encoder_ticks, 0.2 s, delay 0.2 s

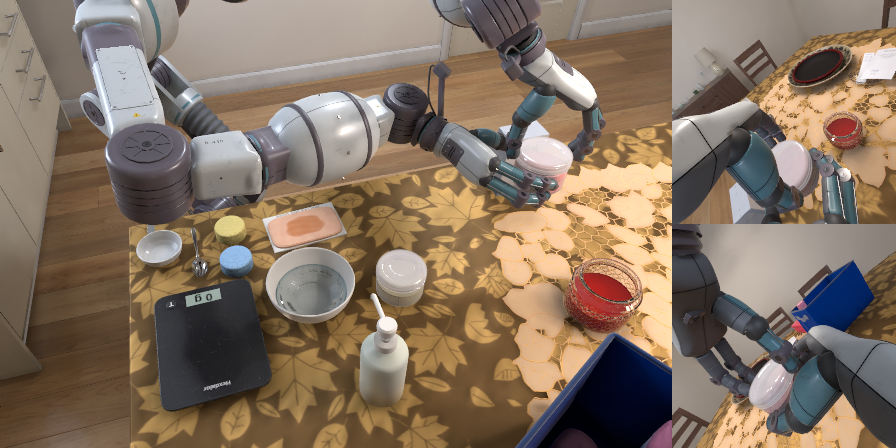R joints -62 138 89 105 3 -71 171, 953 -128 193, 85 47 -26, 49 -87 2, 77, tips 20 8 153, 29 105 155, 5 105 155. L joints 137 1 -91 57 62 -91 83, 958 -123 235, 0 -1 -100, -87 -49 0, 83, tips 22 -6 154, 30 -110 155, 6 -110 155. Torso joints 279. Camera 1009 -897 768, -36 61 -71, 87 49 -1
1342,3613,3060,3242,2079,1237,3995,77,20,8,153,29,105,155,5,105,155,3602,2062,1016,2695,2758,1014,2995,83,22,-6,154,30,-110,155,6,-110,155,279

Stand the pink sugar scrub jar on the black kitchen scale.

1343,3612,3060,3243,2080,1234,3995,62,23,49,147,29,78,151,6,90,152,3603,1983,1011,2572,2747,903,3120,85,22,-5,153,30,-110,154,6,-110,155,279
